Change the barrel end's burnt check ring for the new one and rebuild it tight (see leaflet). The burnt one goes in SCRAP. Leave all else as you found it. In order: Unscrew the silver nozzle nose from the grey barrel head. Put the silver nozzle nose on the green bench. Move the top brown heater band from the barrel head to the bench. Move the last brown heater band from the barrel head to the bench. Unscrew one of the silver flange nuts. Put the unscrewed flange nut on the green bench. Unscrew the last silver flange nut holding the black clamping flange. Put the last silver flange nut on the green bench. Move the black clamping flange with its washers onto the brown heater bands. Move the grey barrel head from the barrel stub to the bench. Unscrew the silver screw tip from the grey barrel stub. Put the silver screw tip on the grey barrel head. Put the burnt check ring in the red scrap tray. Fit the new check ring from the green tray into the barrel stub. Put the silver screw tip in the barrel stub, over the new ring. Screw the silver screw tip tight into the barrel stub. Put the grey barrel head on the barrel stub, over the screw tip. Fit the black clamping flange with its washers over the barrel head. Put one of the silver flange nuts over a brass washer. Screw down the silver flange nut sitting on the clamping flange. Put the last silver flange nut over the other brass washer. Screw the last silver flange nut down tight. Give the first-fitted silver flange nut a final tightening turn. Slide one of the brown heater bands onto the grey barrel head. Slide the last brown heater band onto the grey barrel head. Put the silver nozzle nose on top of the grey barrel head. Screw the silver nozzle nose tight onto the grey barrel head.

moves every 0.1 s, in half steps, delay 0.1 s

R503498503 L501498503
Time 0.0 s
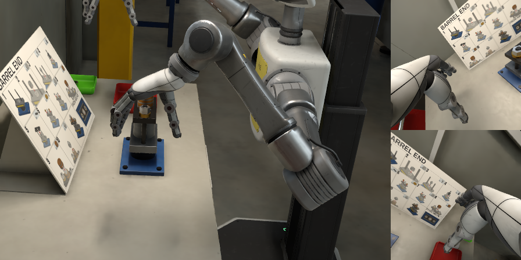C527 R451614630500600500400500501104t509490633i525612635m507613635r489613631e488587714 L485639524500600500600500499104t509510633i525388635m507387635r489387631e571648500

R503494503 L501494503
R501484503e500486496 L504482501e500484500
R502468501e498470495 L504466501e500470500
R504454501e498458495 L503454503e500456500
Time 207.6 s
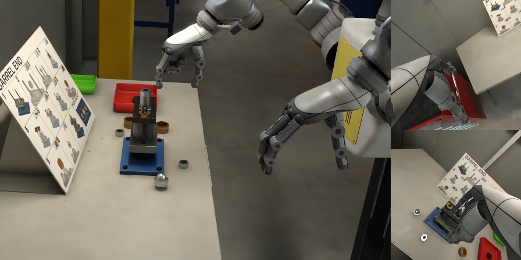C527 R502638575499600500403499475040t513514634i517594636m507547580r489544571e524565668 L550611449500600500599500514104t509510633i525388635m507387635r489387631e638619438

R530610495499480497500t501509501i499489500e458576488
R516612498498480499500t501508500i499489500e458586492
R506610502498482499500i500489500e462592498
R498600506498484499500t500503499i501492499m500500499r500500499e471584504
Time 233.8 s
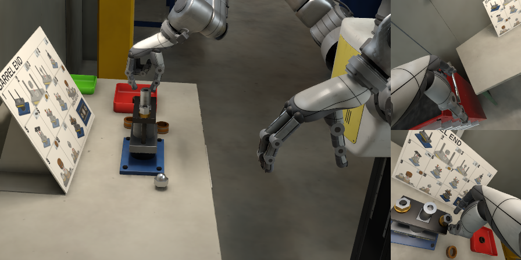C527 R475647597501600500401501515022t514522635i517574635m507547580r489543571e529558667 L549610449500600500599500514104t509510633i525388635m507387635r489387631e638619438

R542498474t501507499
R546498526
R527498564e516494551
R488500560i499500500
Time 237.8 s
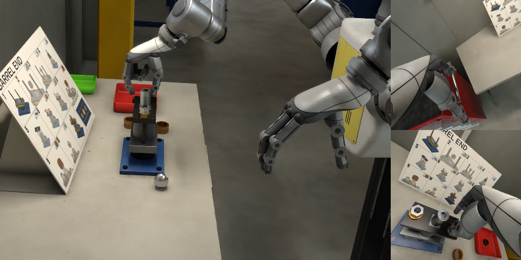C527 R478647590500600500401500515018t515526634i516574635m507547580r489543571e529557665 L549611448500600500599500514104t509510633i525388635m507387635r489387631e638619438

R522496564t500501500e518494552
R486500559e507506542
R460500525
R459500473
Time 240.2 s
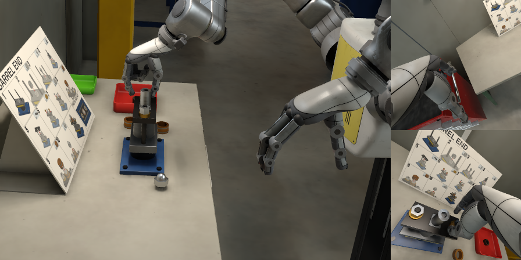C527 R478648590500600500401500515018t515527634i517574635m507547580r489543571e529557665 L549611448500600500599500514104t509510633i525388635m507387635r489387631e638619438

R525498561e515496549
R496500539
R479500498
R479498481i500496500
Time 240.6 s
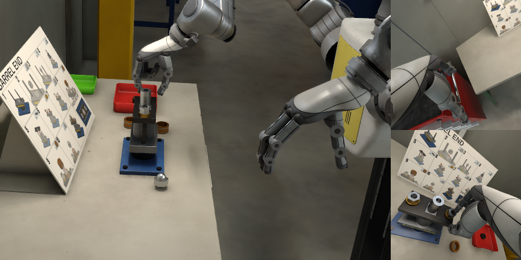C527 R480647597500600500401500515017t515528634i516575635m507547580r489543571e530557670 L549610450500600500599500514104t509510633i525388635m507387635r489387631e638619438

Ri500499500
hold
Rt500499500
hold
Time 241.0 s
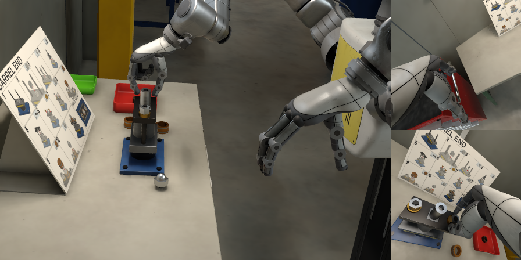C527 R478648595500600500401500515016t515528634i517574635m507547580r489543571e530557669 L549611449500600500599500514104t509510633i525388635m507387635r489387631e638619438

hold
R502500501500466500500
R502500501500432500500e505522564
R502498505500416500500
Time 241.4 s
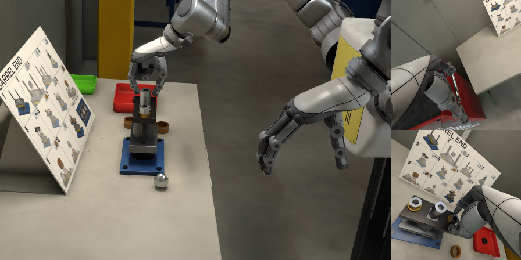C527 R478648595500600501400500499017t515527634i517574635m507547580r489543571e530559675 L549611448500600500599500514104t509510633i525388635m507387635r489387631e638619438

R502498507498414499500e513522567
R500498504498414499500
R501498503498416499500i500499500
R502498501497432501500t501504500i500496500e510492508
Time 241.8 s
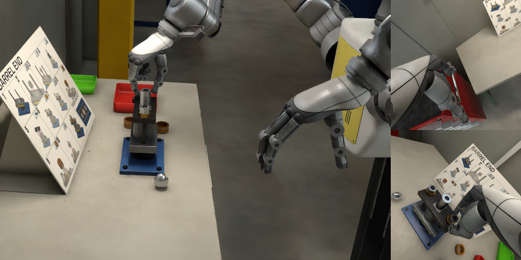C527 R478648595500600502419501441017t515527634i517574635m507547580r489543571e533562686 L549611449500600500599500514104t509510633i525388635m507387635r489387631e638619438

R502498501497454501500
R502498501498476499500i500496500
R501498503498492499500t500503500i500496500
Ri500496500
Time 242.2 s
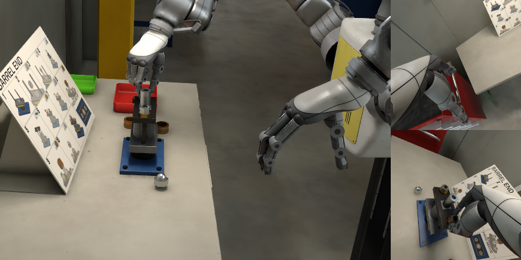C527 R478648595500600501440500420011t515531634i517570635m507547580r489543571e534560685 L549611449500600500599500514104t509510633i525388635m507387635r489387631e638619438

Rt500503500i500496500
Rt500499500i500499500
Rt501512497i502487496m500500499r500500498
Rt502525491i504475489m500500496r500500497
Rt503533486i506467484r500500497
Rt503532487m500500497r500500497
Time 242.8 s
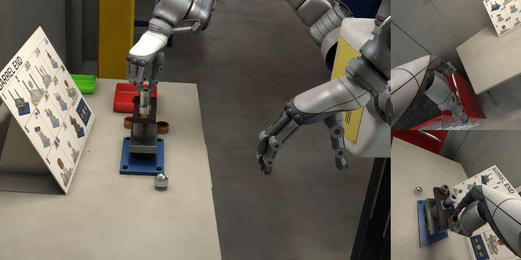C527 R478648595500600500440500420007t516533633i517566635m507547577r489543569e534560685 L549611449500600500599500514104t509510633i525388635m507387635r489387631e638619438

R503498503500504500500t503532487m500500497r500500497
R503498503500522500500t503532487m500500497r500500497
R503498503500544500500t503532487m500500497r500500497
R502498501499556502500t503531487m500500497r500501497
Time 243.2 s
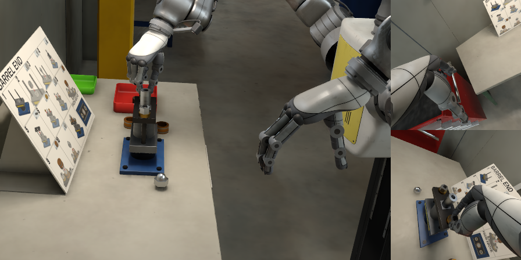C527 R478648595500600500431501427006t516534633i518566635m507547574r489544566e534561686 L549611449500600500599500514104t509510633i525388635m507387635r489387631e638619438

R502498501499558502500t503531486m500500497r500501497e489504483
R502498501499558502500t503532486m500500497r500501497
R502498501500558500500t503532487m500500497r500501498
R502498501500556500500t503531487m500501497e490484453
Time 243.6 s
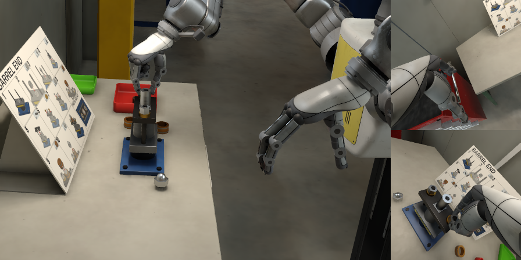C527 R478648595500600500408500462006t516534633i518566635m507547570r489545562e531561682 L549611449500600500599500514104t509510633i525388635m507387635r489387631e638619438

R502498501500556500500t503532487r500501499
R504498501500558500500t503532487r499502499
R504498501500558500500t503532486
R502498501502558501500t504532486e494482431
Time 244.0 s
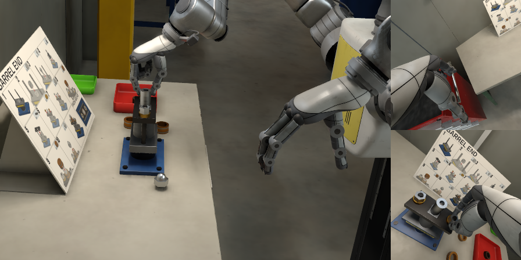C527 R478648595500600499400500502007t516534634i518566635m507548568r489546560e530558671 L549611449500600500599500514104t509510633i525388635m507387635r489387631e638619438

R502498501502554501500t504532486
R504498501502536501500t504532486
Rt504532486
Rt504532486
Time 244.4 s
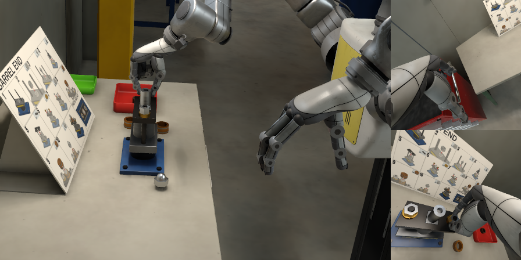C527 R478648595500600500405500532007t516534634i519566635m507548568r488547560e530556663 L549611449500600500599500514104t509510633i525388635m507387635r489387631e638619438

Rt504532486
Rt504532486
Rt504532486
R503498503500500500500t503525491i503475490
R501498503500484500500t501509498i501491498
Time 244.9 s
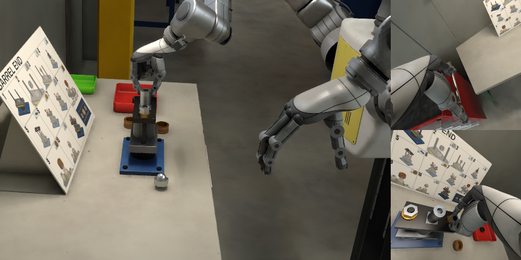C527 R478648595500600500405500531007t516534634i519566635m507548568r488547560e530556663 L549611449500600500599500514104t509510633i525388635m507387635r489387631e638619438

R501498503500468500500t500499500i499500500
R502498501500474500500i499501500
Ri499501499
Rt500499499
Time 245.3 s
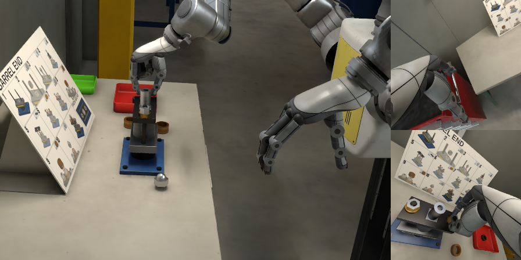C527 R478648595500600501401500516010t516532634i519568636m507548568r488547560e530557668 L549611449500600500599500514104t509510633i525388635m507387635r489387631e638619438

Rt499497500i499502500
Rt499494500i499505500m500499504r500498503
Rt499495501i498507500m500499506r501497507
Rt499498501i498504500m500500506r501497507
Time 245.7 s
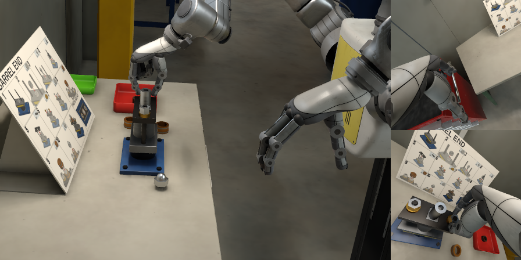C527 R478648595500600500401500516015t515528634i518571635m507548570r488546562e530557668 L549611449500600500599500514104t509510633i525388635m507387635r489387631e638619438

Rm499500507r501498507
R501496503m499500506
R501482503m500500502r500500503
R501466503500496500500m500500502e514482503
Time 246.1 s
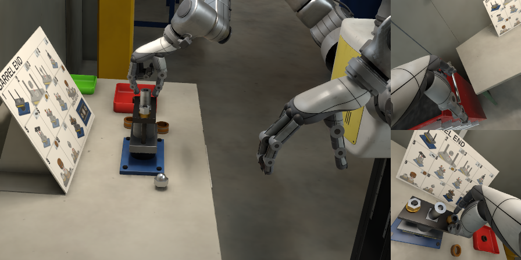C527 R478647595500600500401500516018t515527635i516575635m507547578r490543570e530556668 L549611449500600500599500514104t509510633i525388635m507387635r489387631e638619438

R503458499500484500500m500500502
R503460493500470500500r500500501
R504468484498462499500m500500502
R503472475498460499500
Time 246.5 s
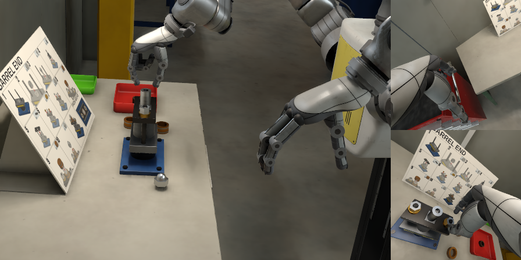C527 R478639594500600501400500501017t515527635i516575635m507547579r490543571e533554673 L550611449500600500599500514104t509510633i525388635m507387635r489387631e638619438

R503478471500460500500e502502507
R504484467500460500500e499502502
R505488465497460501500e494506500
R505492465497460501500
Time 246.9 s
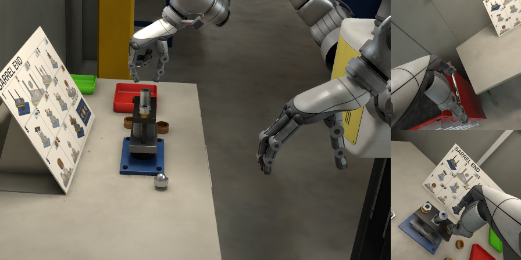C527 R479636587500600501404500472017t515527635i516575635m507547580r490543571e533554674 L549611449500600500599500514104t509510633i525388635m507387635r489387631e638619438

R502496467498460499500
R503498465498460499500
R504500463498462499500
R505504465500462500500
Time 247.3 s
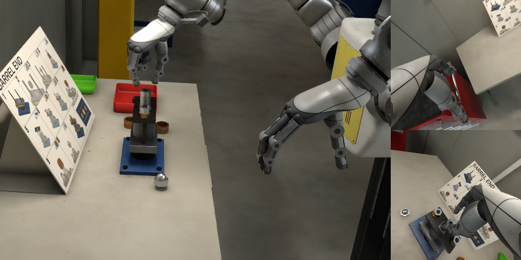C527 R479635579500600500417500445017t515527635i516575635m507547580r490543571e531557672 L549611449500600500599500514104t509510633i525388635m507387635r489387631e638619438

R504508467497460501500
R505512470497462501500e485516483
R504516478498468499500
R503516486500474500500
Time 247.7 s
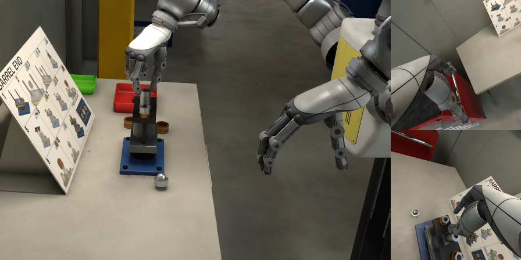C527 R480637572499600500435500424017t515527635i516575635m507547580r490543571e528560670 L549611449500600500599500514104t509510633i525388635m507387635r489387631e638619438

R502510494500484500500
R502504501
hold
hold
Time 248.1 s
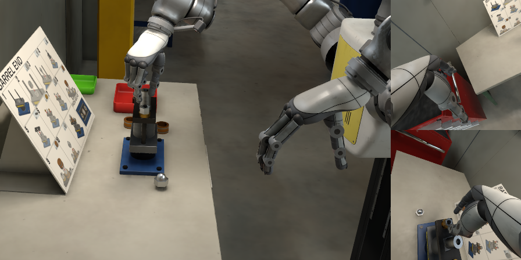C527 R480640570500600501443500418017t515527635i516575635m507547580r490543571e527561669 L549611449500600500599500514104t509510633i525388635m507387635r489387631e638619438

R501512503
R500528504
R502534505
R503532503t501503500i500498500
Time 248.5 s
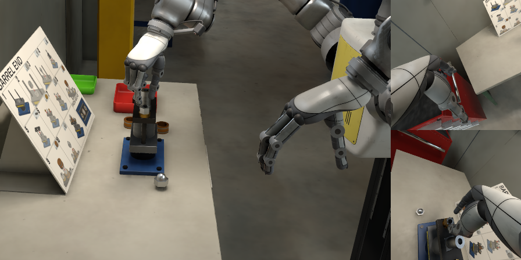C527 R480643570500600501443500418017t515527635i516575635m507547580r490543571e525564669 L549611449500600500599500514104t509510633i525388635m507387635r489387631e638619438

R503522503t501506500i500495500
R501510503t501506500i500495500
R501502503t501505500i500495500
Rt501505500i500495500
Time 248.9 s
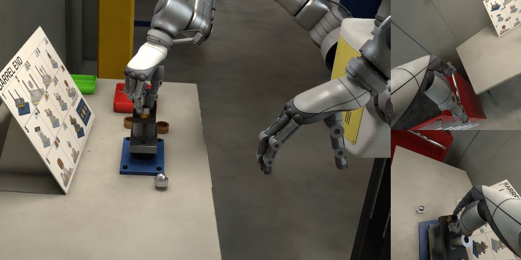C527 R480647570500600501443500418010t515532635i517570636m507547580r490543571e524566669 L549611449500600500599500514104t509510633i525388635m507387635r489387631e638619438

Rt500500499i500495500
Rt500503499i500498499
Rt502518494i503483494m500500498r500500498
Rt504534486i506470486m500500496r500500497
Rt506543479i508461479r500500497
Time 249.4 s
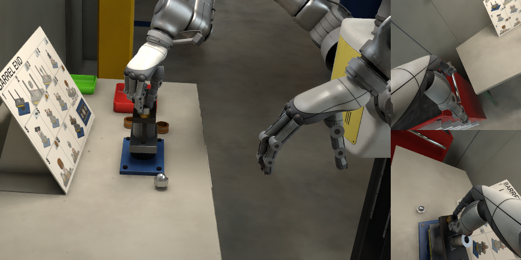C527 R480648570500600501443500418007t516534634i517567635m507547579r490543570e524566669 L549611449500600500599500514104t509510633i525388635m507387635r489387631e638619438

Rt505542479m500500497r500500497
Rt505541479m500500497r500500497
Rt505541479m500500497r500500497
R502498501t505541479m500500497r500500497
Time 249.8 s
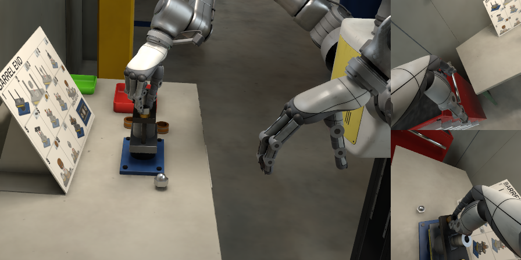C527 R480648571500600500443500418005t516535634i517567635m507547575r490544566e524566670 L549611449500600500599500514104t509510633i525388635m507387635r489387631e638619438

Rt505541480m500500497r500501497
Rt505541480m500500497r500501497
Rt505541480m500500497r500501497
R502498501500504500500t505541479m500500497
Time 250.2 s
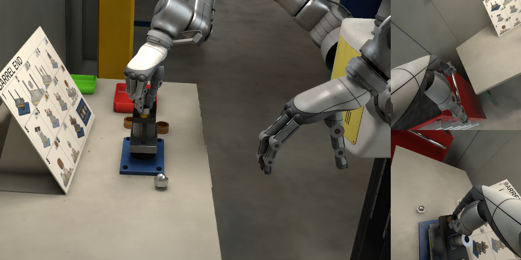C527 R480648571500600500443500418005t516535634i517567635m507548571r490544563e524566669 L549611449500600500599500514104t509510633i525388635m507387635r489387631e638619438

R502498501500524500500t505541479m500500497r499501498
R502498501500544500500t505541479m500501498e499494485
R502498501499556502500t505541479r500502499
R502498501499558502500t505541479m500501499
